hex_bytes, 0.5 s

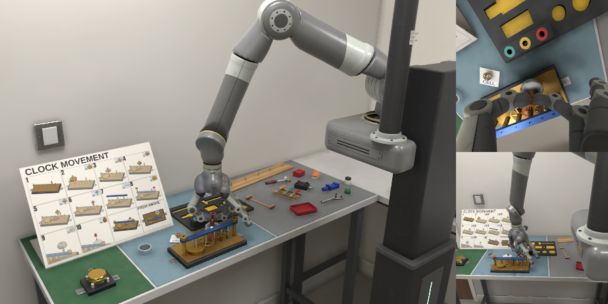R -51 672 1221, -1 100 0, 99 1 13, 3, tips 0 -14 153, 30 112 167, 0 12 155, -30 113 166. Camera 1599, 0 34 94, 100 0 0

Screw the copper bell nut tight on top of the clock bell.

8077FC75F800800800E448007608008008097FB8008BA7FA800808800
